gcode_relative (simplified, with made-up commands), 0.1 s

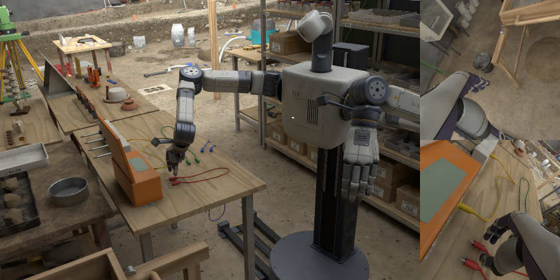R 549 -300 849, 7 -2 -100, -30 -95 0, 24, tips 15 27 124, 23 66 125, 6 67 125, -10 41 66, -22 39 59. L 482 414 1073, -8 -14 -99, -83 -53 15, 96, tips 15 12 123, 21 -106 124, 4 -106 125, -13 -107 122, -28 -104 102. Base. Camera 1257 889 1600, -55 -73 -42, -78 63 -7

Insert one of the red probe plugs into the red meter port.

T1 G91 G1 X-0.1 Y-2.7 Z-7.6 A0.0 B0.0 C0.0 S24.8
